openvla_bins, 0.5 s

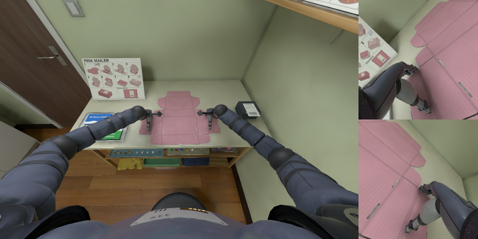R 201 10 822, 4 66 75, -2 -75 66, 96, tips 15 -12 123, 21 107 124, 4 108 125, -13 107 122, -28 104 102. L -201 18 815, -4 66 75, 2 75 -66, 96, tips 15 12 123, 21 -106 124, 4 -107 125, -13 -107 122, -28 -104 102. Base. Head 0 52. Camera 1450, 0 -62 -79

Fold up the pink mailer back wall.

115 179 89 128 128 128 255 128 128 128 128 128 128 129 127 128 128 128 128 128 128 128 115 179 89 128 128 128 255 128 128 128 128 128 128 128 128 128 128 128 128 128 128 128 128 128 128 128 128
